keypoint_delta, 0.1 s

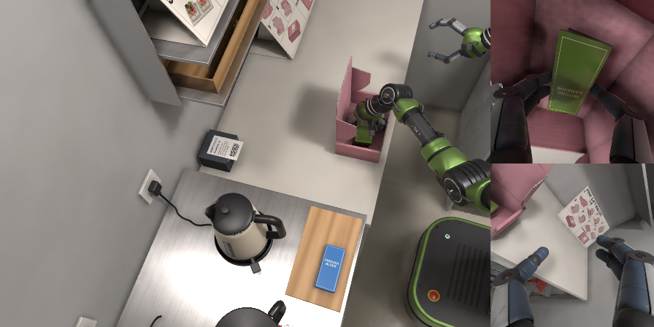R 425 1120 960, -83 30 48, 2 -83 56, 72, tips 0 -45 146, 12 44 147, -12 44 147. L 211 1351 805, 0 99 14, -100 0 5, 55, tips 0 34 145, 12 -36 146, -12 -40 147. Base. Camera 1386, -14 88 45, 99 16 0

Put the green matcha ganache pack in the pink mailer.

R500500500500496503500504497t500500500i500500500m500500500 L500501500495500500504500499t500503500i500497500m500498500 B500500500
